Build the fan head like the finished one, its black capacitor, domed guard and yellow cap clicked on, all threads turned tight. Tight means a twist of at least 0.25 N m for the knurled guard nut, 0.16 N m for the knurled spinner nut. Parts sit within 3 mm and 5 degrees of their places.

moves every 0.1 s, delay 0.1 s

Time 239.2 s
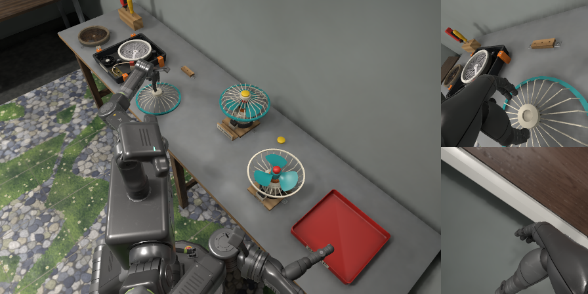C553 R552654291598488516516497401096t515488623i521606624m504606625r487607622l472604602e453666250 L414797578501600499502499400064t515493624i524414625m506414625r490460566l479461559e389750479

L500509499
L500520499
L500522500
L501519500501500501500
L501513499
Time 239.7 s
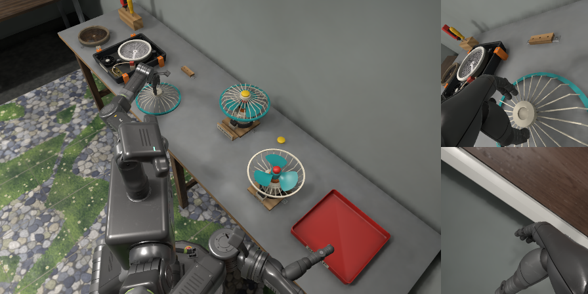C553 R552654291598488516516498401096t515488623i521606624m504606625r487607622l472604602e453666250 L413805578500600499502499400064t515493624i524414625m506414625r490460566l479461559e390753479

L501508498
L501503499
hold
hold
Lt500496500i500503500m500503500
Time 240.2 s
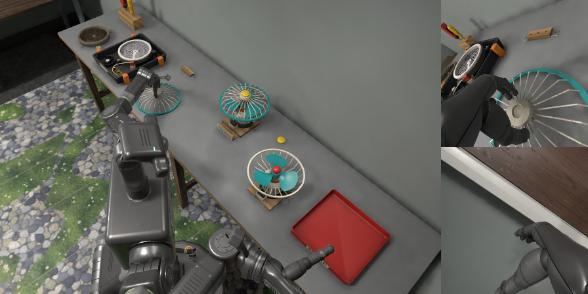C553 R552654291598488516516498401096t515488623i521606624m504606625r487607622l472604602e453666250 L413808578500600500502500400064t515493624i524414625m506414625r490460566l479461559e391754478

Lt500494500i500505500m500505500
Lt500494500i500505500
Lt500495500i500505500m500505500
Lt500495500i500505500m500505500
Li500505500m500505500
Lt500501500i500505500m500505500
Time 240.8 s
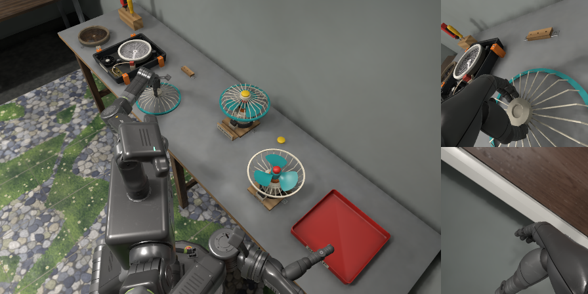C553 R552654291598488516516498401096t515488623i521606624m504606625r487607622l472604602e453666250 L413808578500600500502500400048t515485624i524422625m506422625r490460566l479461559e391754478

Li500502500m501505500
Lt500493499i499503499m500503499
Lt501477497i499508499m500507498r500500498l500500498
Lt503464491i498515497m499512496r500500497l501500497
Lt503464490i499517497m500515495
Lt503464489i498520495m500518494r500500497l501499497
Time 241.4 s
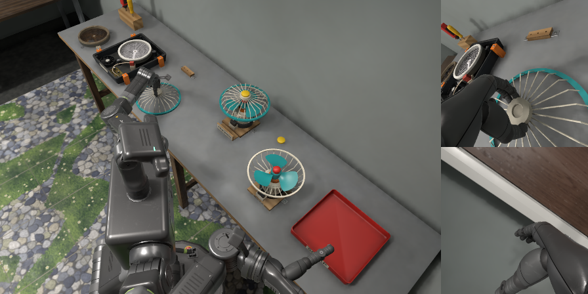C553 R552654291598488516516498401096t515488623i521606624m504606625r487607622l472604602e453666250 L413808578500600500502500400044t515482624i524424625m506424625r490460564l479461557e391754478

Lr500500497
Li498521495l500500498
Lr500500497l500500498
hold
L502497499r500499497l500499498
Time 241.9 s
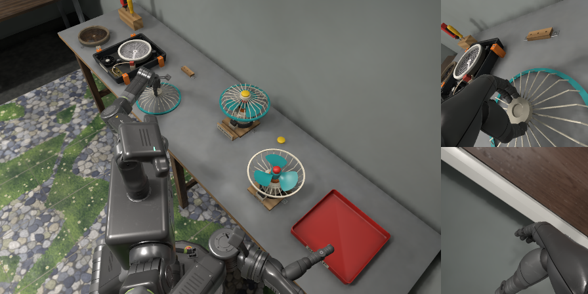C553 R552654291598488516516498401096t515488623i521606624m504606625r487607622l472604602e453666250 L413808578500600500502500400043t515482624i525424625m506425625r490460559l479460553e391754478

L503484497500501500500
L506468495500503500500
L512456489500505500500t504465489i497520496r499499498l500499499
L518452483500507500500
L522452478500508500500e488490493
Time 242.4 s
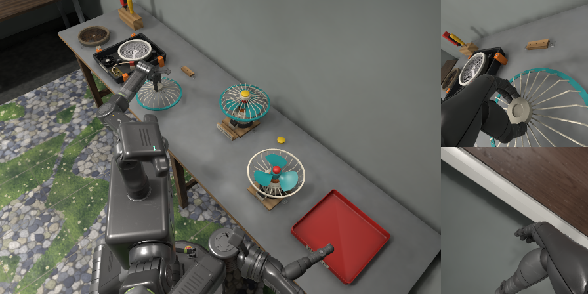C553 R552654291598488516516498401096t515488623i521606624m504606625r487607622l472604602e453666250 L418792573500600500496500400043t515482624i524424625m506425625r490459557l478459552e386748477

L525456475500509500500r500498499l500500499e490493493
L528459473500509500500
L530462471499509500500
L532465469499509500500
L534469467500508500500
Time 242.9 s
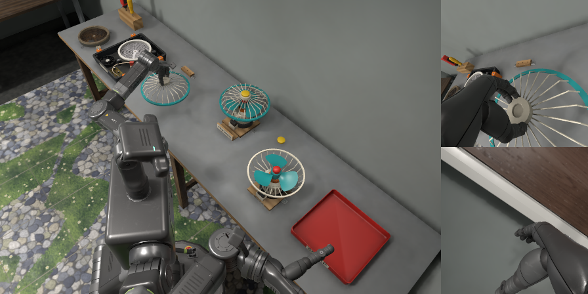C553 R552654291598488516516497401096t515488623i521606624m504606625r487607622l472604602e453665250 L432771559499600500479500402043t515482624i524424626m506425625r490457556l478459551e382743475

L536471466500508499500e500497501
L536474465499509499500e502498503
L537477464499509500500e504498505
L538480463499509500500
L539482463500509500500
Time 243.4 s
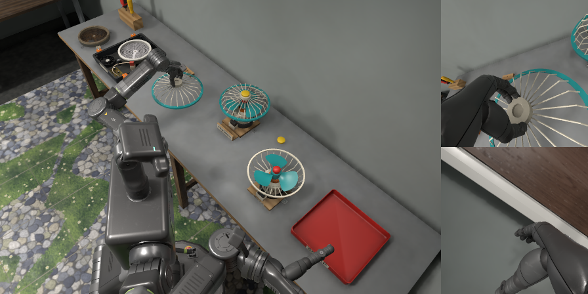C553 R552654291598488516516498401096t515488623i521606624m504606625r487607622l472604602e453665250 L451758540500600500464500407043t515482624i524424626m506425625r490457556l478459551e383741477

L540484462500509500500
L540486462499508500500t505464489m499517495e512495513
L540487462499508500500e515496515
L541489461500509500500e517494516
L540491461500509500500e520492517
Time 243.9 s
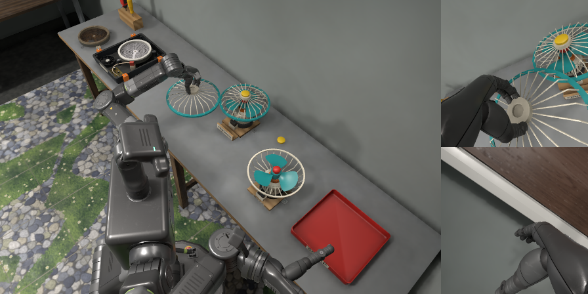C553 R552654291598488516516498401096t515488623i521606624m504606625r487607622l472604602e453665250 L472752520500600501450500414043t516483624i524424626m505425625r490457556l478459551e390737484

L540492460499509500500e522490518
L540493461499509500500e527489519
L541495461500509500500e529487519
L541497461500508500500e534486519
L540497461500508500500e537484518
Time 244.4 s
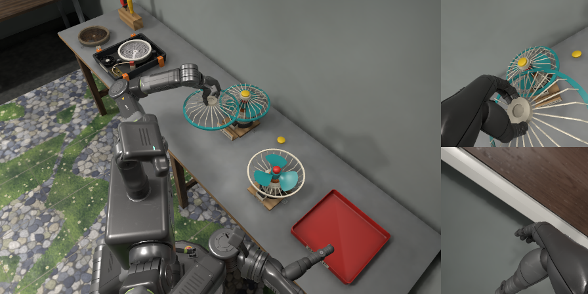C553 R552654291598488516516498401096t515488623i521606624m504606625r487607622l472604602e453665250 L495749497500600501435500424043t517483624i524424626m505426625r490457556l478459551e406731494

L540498460499509500500e539484517
L540499461499509500500e541484514
L540500461500509499500
L540501461500508499500t502464489i498520495
L539503462500508500500
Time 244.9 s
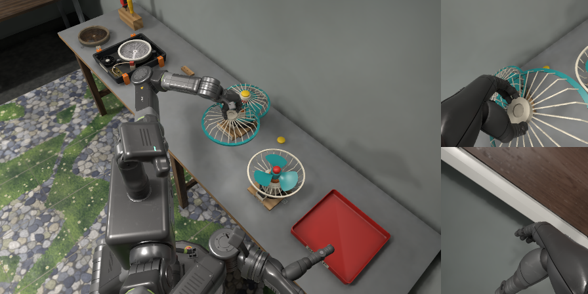C553 R552654291598488516516498401096t515488623i521606624m504606625r487607622l472604602e453665250 L513749478500600500425500434043t516483624i524424626m505426625r490457556l478459551e430721501

L540503461500509500500
L541504461500509500500
L541505461500509500500
L539506462500508500500
L539507462499508499500e548488486
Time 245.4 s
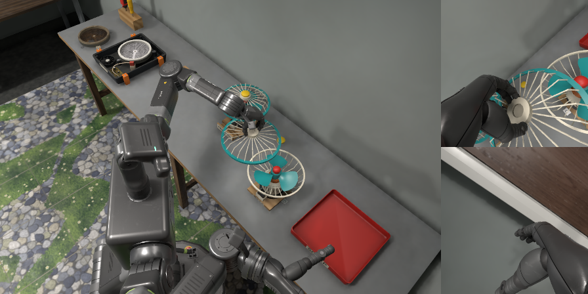C553 R552654291598488516516498401096t515488623i521606624m504606625r487607622l472604602e453665250 L534752457499600501415500447043t516483624i524424625m505425625r490457556l478459551e458714499

L539508461499509499500
L539508462500509499500
L537510464500508500500
L532511469500507500500
L523510477500506499500
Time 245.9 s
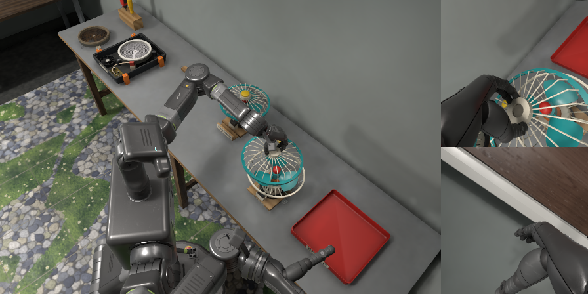C553 R552654290598488516516498401096t515488623i521606624m504606625r487607622l472604602e453665250 L554758437499600500408499460043t516483624i524424625m505425625r490457556l478459551e481712489

L512506488
hold
hold
hold
hold
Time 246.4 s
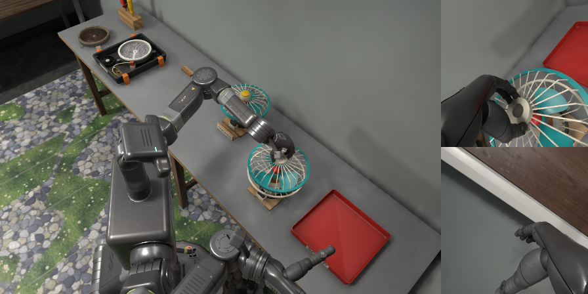C553 R552654290598488516516498401096t515488623i521606624m504606625r487607622l472604602e453665250 L557759434500600500407500463043t516483624i524424625m505425625r490457556l478459551e485713487

hold
L500500501
L499500501
hold
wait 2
L499510501
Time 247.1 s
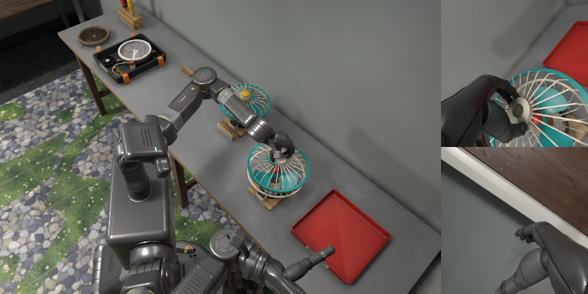C553 R552654290598488516516498401096t515488623i521606624m504606625r487607622l472604602e453666250 L557760434500600500407500463043t516483624i524424625m505425625r490457556l478459551e484713487

L499521501499500501500t502464489m501516495
L499523501
L500518501e500506501
Re500500500 L500512500e500502500
L500508500
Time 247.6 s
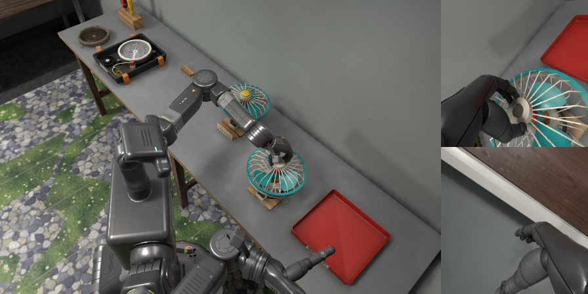C553 R552654290598488516516498401096t515488623i521606624m504606625r487607622l472604602e453666250 L557770435499600499407499463043t514483624i524424625m507425625r490457556l478459551e484717488

L500505499
L499509500
L500504500
hold
hold
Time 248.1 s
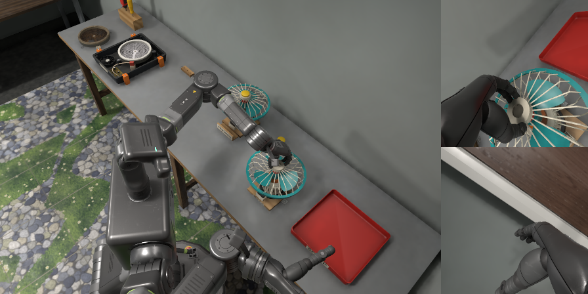C553 R552654290598488516516498401096t515488623i521606624m504606625r487607622l472604602e453666249 L557772435500600499407499463043t514483624i524425625m507425625r490457556l478459551e484718488

Lt505459485i497522494m499519493
L500504500t506456483i497524494m499521493
L500507501500500500500t506455482i497525493m499521492
L500509501
L500512501
L500515501
L500517501i497524493m499522492
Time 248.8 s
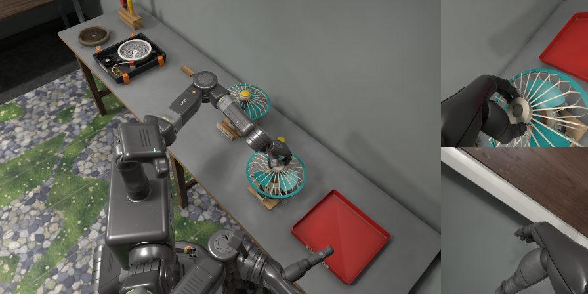C553 R551654290598488516516498401096t515488623i521606624m504606625r487607622l472604602e453665249 L557773434501600499407501463042t514483624i525425625m506426625r490457556l478459551e484718488

L500517501
L499518501
hold
hold
L501504501500500501500
L500505501500500502500
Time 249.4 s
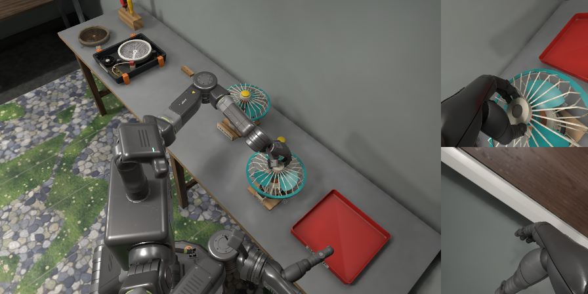C553 R551654290598488516516498401096t515488623i521606624m504606625r487607622l472604602e453665250 L557773434501600499407501463042t514483624i525425625m505426624r490457556l478459551e485719488

L499504501
L499500501t504464489i498517496m500516495
L499499501t501487498i499506499m500506499
Lt500501500i499500500m499500500
Lt500502500i500499500m500499500
